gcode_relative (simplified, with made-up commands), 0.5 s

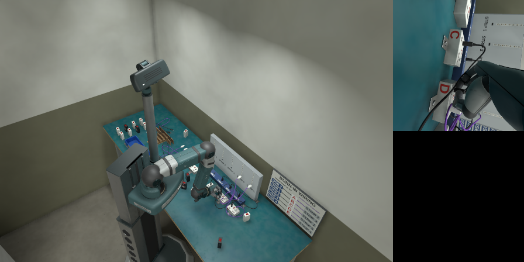R 302 405 33, 73 26 -63, -27 96 8, 0, tips 14 38 105, 18 57 110, 6 45 63. Base. Camera 717 -720 1617, -37 67 -65, 87 49 1

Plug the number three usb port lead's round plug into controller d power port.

G91 G1 X0.0 Y0.0 Z0.0 A0.0 B0.0 C0.0 S18.7
M100 (thumb) -4.3 -40.4 21.4
M100 (index) -9.0 44.5 21.9
M100 (middle) 0.0 -1.3 8.5
